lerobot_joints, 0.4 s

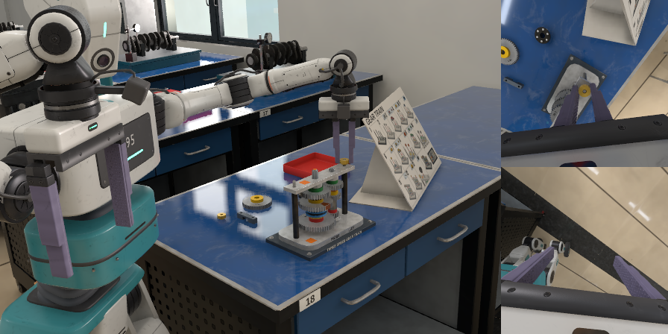R joints -3 121 33 101 -52 108 -152, 332 -384 398, 0 0 -100, 0 -100 0, 128. L joints 84 70 -68 71 -98 105 101, 462 550 190, 0 1 -100, 98 19 0, 24. Torso joints 356. Base. Camera 769 -944 731, -34 88 -34, 94 34 -6
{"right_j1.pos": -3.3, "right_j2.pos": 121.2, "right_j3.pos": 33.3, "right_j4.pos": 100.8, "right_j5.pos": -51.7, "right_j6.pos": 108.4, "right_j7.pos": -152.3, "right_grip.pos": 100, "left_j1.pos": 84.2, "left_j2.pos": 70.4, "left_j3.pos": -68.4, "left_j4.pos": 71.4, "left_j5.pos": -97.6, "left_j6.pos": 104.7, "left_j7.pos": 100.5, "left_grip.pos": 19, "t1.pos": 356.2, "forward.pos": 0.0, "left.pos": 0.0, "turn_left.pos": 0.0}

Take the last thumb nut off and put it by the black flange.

{"right_j1.pos": -3.3, "right_j2.pos": 121.2, "right_j3.pos": 33.2, "right_j4.pos": 100.7, "right_j5.pos": -51.8, "right_j6.pos": 108.4, "right_j7.pos": -152.4, "right_grip.pos": 100, "left_j1.pos": 82.9, "left_j2.pos": 69.9, "left_j3.pos": -65.9, "left_j4.pos": 71.3, "left_j5.pos": -98.2, "left_j6.pos": 105.6, "left_j7.pos": 151.4, "left_grip.pos": 11, "t1.pos": 356.3, "forward.pos": -0.1, "left.pos": 0.0, "turn_left.pos": 0.0}
